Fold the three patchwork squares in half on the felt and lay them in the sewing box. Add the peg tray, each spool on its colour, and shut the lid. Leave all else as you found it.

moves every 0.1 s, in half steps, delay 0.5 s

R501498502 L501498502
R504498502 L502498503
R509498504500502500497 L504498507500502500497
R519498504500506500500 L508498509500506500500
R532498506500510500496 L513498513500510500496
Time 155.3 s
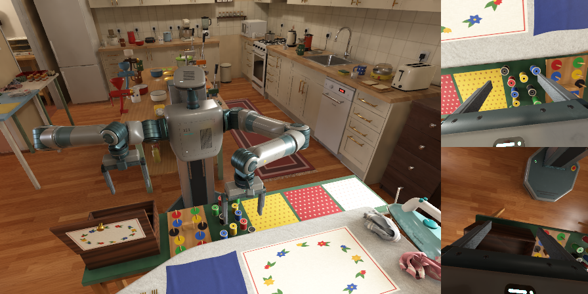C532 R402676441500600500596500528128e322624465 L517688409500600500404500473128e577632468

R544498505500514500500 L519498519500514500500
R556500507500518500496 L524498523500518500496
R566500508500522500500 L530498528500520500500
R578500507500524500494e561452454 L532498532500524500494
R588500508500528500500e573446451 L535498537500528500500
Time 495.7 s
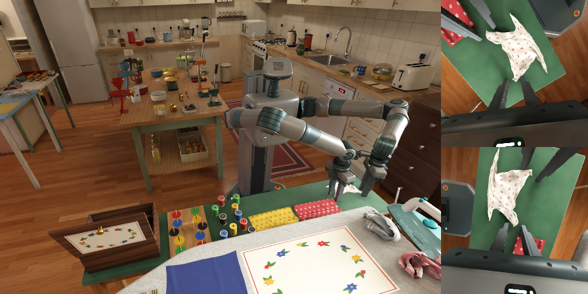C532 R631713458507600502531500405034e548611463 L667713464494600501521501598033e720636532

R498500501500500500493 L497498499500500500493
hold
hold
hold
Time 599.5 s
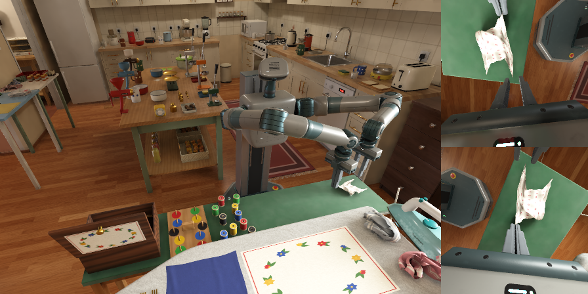C532 R635707470504600501552499414002e551613466 L671706492499600501451499587027e726635556

L497516499
L498510501
L498506501
hold
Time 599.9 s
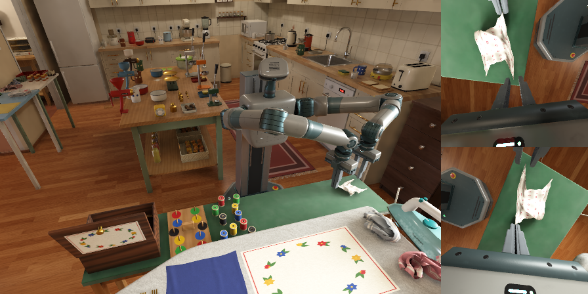C532 R635707470504600501552499415002e551613466 L671709491500600501451499587024e726636554

hold
L498498501501500497497
hold
hold
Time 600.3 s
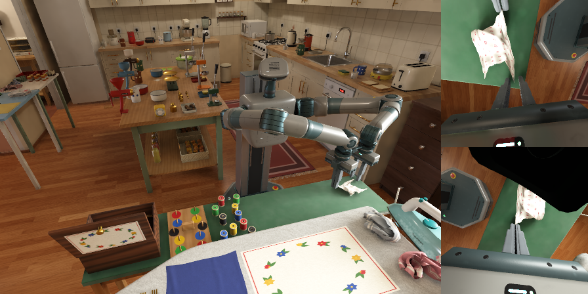C532 R635707470504600501552499415002e551613466 L671713491501600501450499587024e726637553

L498498501500500500500
hold
L498498501500500500496
hold
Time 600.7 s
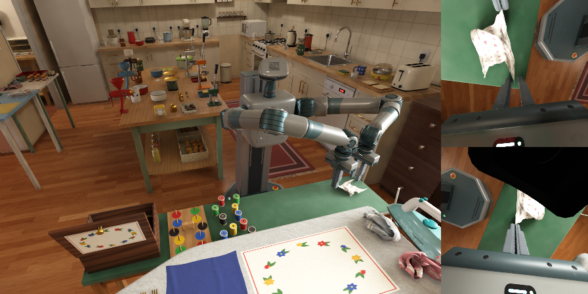C532 R635707470504600501552498415002e551613466 L671713491501600501450499587021e726637553

L497498502500500500495
hold
L497498502500500500496
hold
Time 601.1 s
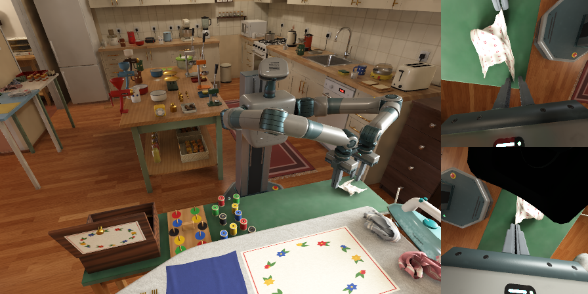C532 R635707470504600501552499415002e551613466 L671713491501600501450499587016e726637553

L498498501500500500495
hold
hold
hold
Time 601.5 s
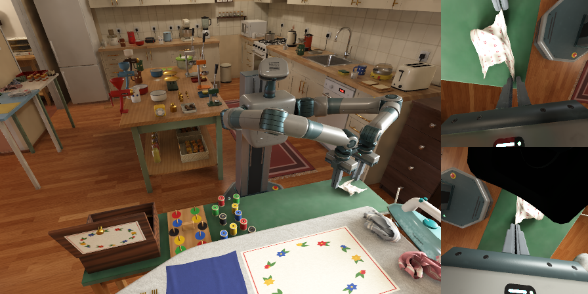C532 R635707470504600501552499415002e551613466 L670713491501600502450499587005e726637553

hold
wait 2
L498496501
hold
hold
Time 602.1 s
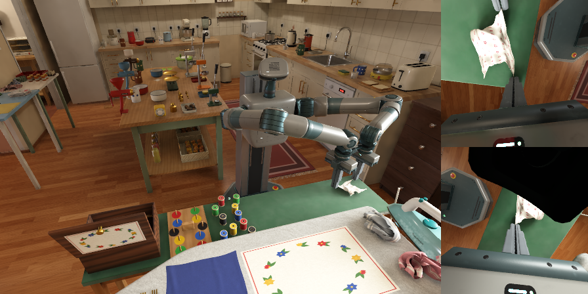C532 R635707470504600501552499415002e551613466 L671713491501600502450499587002e726637553

R496494500498502501500 L499492498
R496490500499504503500 L500486496498502501500
R492482498499508503500 L500476493498506501500
R489476498499512503500 L501468490498508501500e497486499
R485470495499514503500 L499460487498510501500e495480496
R484466494499514503500 L499454484498510501500e493480493
R481464493499514503500 L498452482500512500500e492476491
R483464492499514503500 L498450482500512500500e491478489
R481460493499514503500 L497448481500510500500
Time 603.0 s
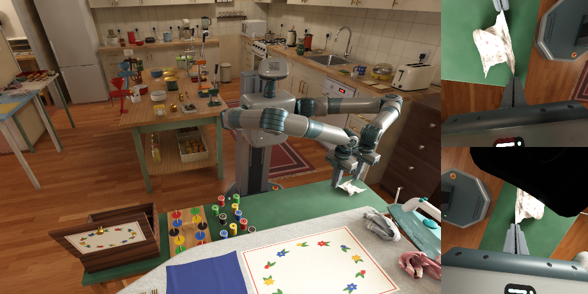C532 R634706470503600500550499414002e551612466 L671711490501600501451499587002e726637553

R480458494500512500500 L495446482500510500500
R478452495500512500500e481470507 L492442479500510500500
R474448493500512500500 L489438479500512500500
R471444492500512500500 L486436478500512500500
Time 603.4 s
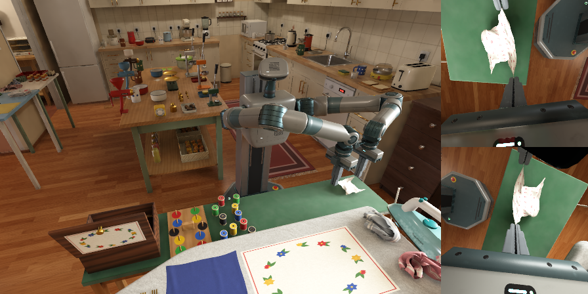C532 R632701469501600500543499410002e549609467 L671705487500600501456500590002e725633552

R471444492500510500500 L486436478500512500500
R472446494500510500500 L486440478500510500500
R475452494500508500500 L487448482500508500500
R480462494500506500500 L489458486499506498500
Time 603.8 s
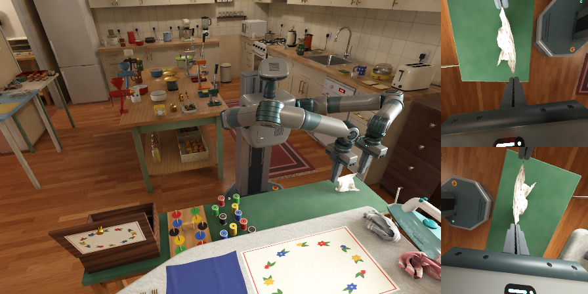C532 R629695468500600499537499407002e546605468 L671696484500600501462499592002e723629550

R486472497500504500500 L492470491
R490484499 L494482494
L496490498500502500500
R496496500
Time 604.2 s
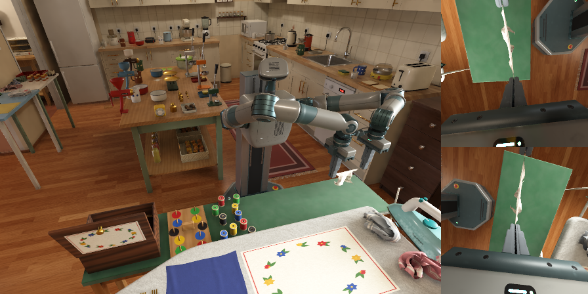C532 R625686466501600499531499405002e541599469 L669686480499600501468499595002e721625547

hold
hold
hold
hold
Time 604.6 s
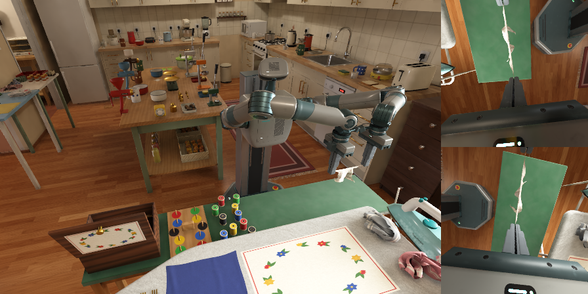C532 R623681465500600499528499404002e538597470 L668681478500600500470500596002e719622545

B500498500
B497491500
L497498502 B493480500
R492496503 B489467499
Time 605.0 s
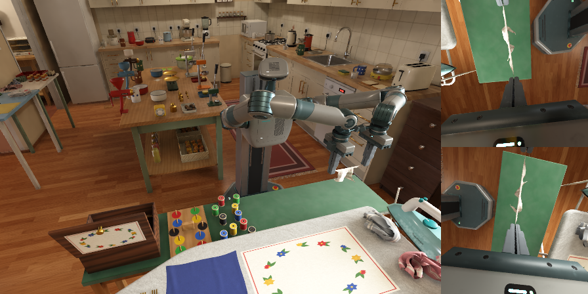C532 R623681465500600499528499404002e538597470 L668681478500600501471499596002e719622545

B485456499
B482448499
B481442499
B480439498
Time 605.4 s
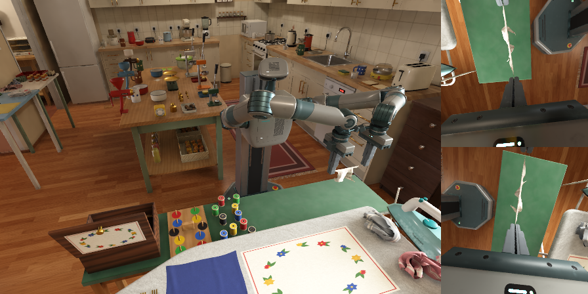C532 R622681465500600499528500404002e537596470 L667681478499600501471499596002e717622545

B480440499
B481443499
B483449499
B486457498
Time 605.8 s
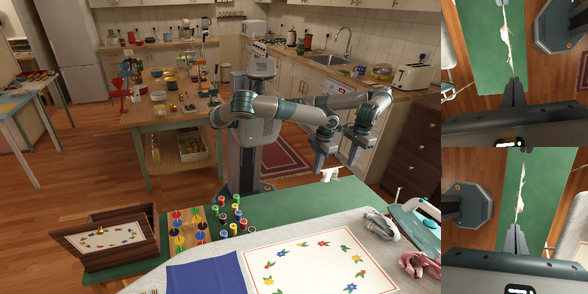C532 R602681466500600499528499404002e518596471 L647680479500600501471499596002e699622545

B489468499
B493480499
hold
hold
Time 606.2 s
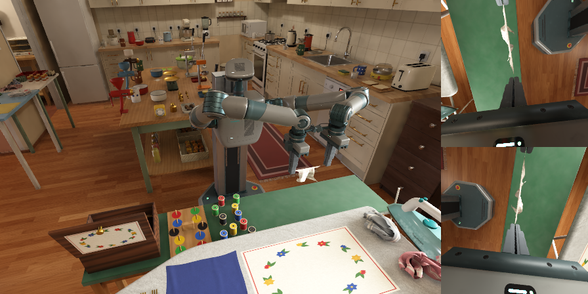C532 R575681467501600499527499404002e491596473 L620680480500600501472499596002e672622546

B500500500
R497500502 L497500502
R481498500 L481498500
R467502497 L469500496
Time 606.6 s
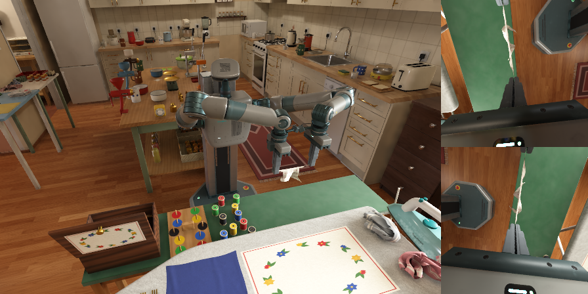C532 R559681468501600500527499404002e475597474 L604680480500600501472499596002e657622546

R454508494500502500500 L459506491500502500500
R440512491 L448512488
R428514487 L434514485500504500500
R423516487500502500500 L428516484
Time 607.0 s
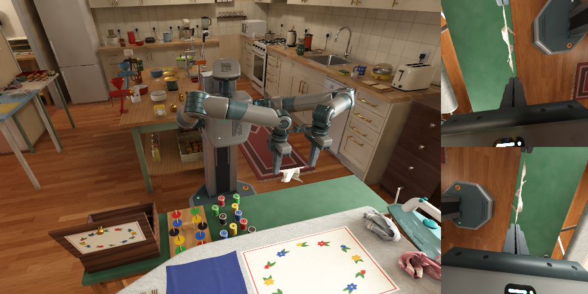C532 R560681468500600500527500404002e475597474 L605681480499600501472499596002e656622547

R423518487 L428516484e466494450
R430518487501502502500 L435518487
R439516486e453508490 L442518487501502502500
R448516488504502502500e460512490 L448516488504502502500
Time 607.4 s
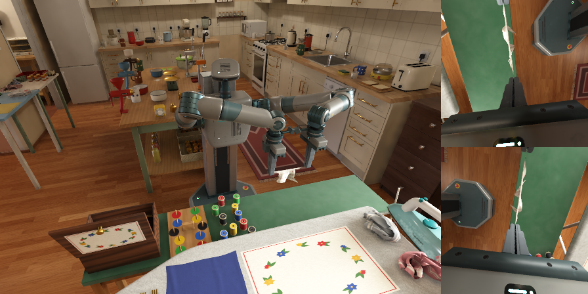C532 R553682467500600499526499404002e469596472 L599682479500600501473499596002e654622542

R452516488507500503500e464516488 L454518487507500503500
R456518490509500504500e468522487 L456518487508500502500
R463520490511500502500e476524484 L465520489508500502500
R472522489508500502500e485528484 L475520490508500502500
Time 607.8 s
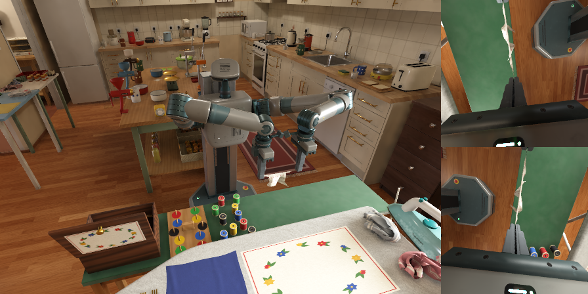C532 R541685464501600499526499403002e458597470 L588685476500600501474499596002e649621535

R484524486508500502500e496530483 L485522488508500502500
R494526480507500503500 L495524482507500503500
R502528473507500503500 L502528473506500501500
R506532465 L508534464
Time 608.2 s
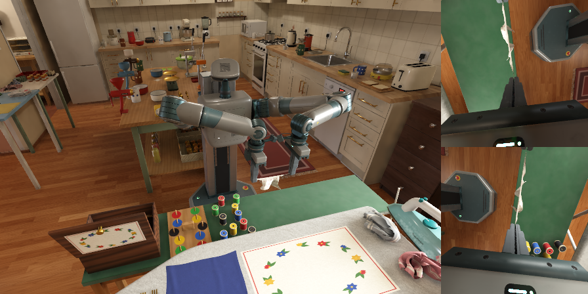C532 R534688462499600502525503403002e451599468 L580688474499600504474496596002e644621528

R510540456500500500500 L511540458
R513548449 L513550449497500499500
R514554444493500497500 L515554445494500499500
R513552446492500498500 L514552448492500498500
